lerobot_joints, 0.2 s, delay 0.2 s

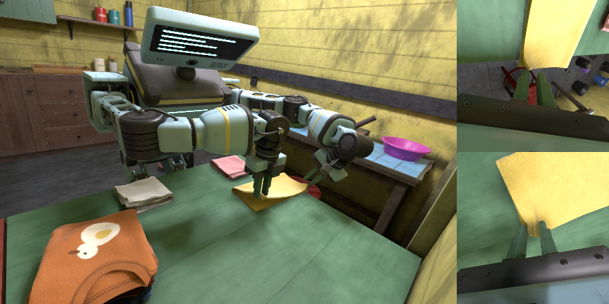R joints 126 6 -84 75 89 -93 -103, 562 26 838, 2 4 -100, 14 99 5, 21. L joints 131 24 -104 50 113 -112 -69, 589 264 820, -50 4 -87, -86 9 50, 14. Torso joints 270. Base. Camera 888 -439 1203, -66 63 -41, 65 75 12
{"right_j1.pos": 126.1, "right_j2.pos": 6.2, "right_j3.pos": -83.8, "right_j4.pos": 75.4, "right_j5.pos": 88.8, "right_j6.pos": -93.4, "right_j7.pos": -103.0, "right_grip.pos": 19, "left_j1.pos": 130.7, "left_j2.pos": 23.8, "left_j3.pos": -104.2, "left_j4.pos": 50.2, "left_j5.pos": 112.5, "left_j6.pos": -111.6, "left_j7.pos": -68.8, "left_grip.pos": 13, "t1.pos": 270.0, "forward.pos": 0.0, "left.pos": 0.0, "turn_left.pos": 0.0}

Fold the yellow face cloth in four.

{"right_j1.pos": 126.8, "right_j2.pos": 8.6, "right_j3.pos": -82.5, "right_j4.pos": 78.5, "right_j5.pos": 88.8, "right_j6.pos": -93.3, "right_j7.pos": -100.3, "right_grip.pos": 22, "left_j1.pos": 130.7, "left_j2.pos": 24.0, "left_j3.pos": -104.2, "left_j4.pos": 48.8, "left_j5.pos": 111.8, "left_j6.pos": -112.2, "left_j7.pos": -70.3, "left_grip.pos": 13, "t1.pos": 270.0, "forward.pos": -0.1, "left.pos": 0.0, "turn_left.pos": 0.0}
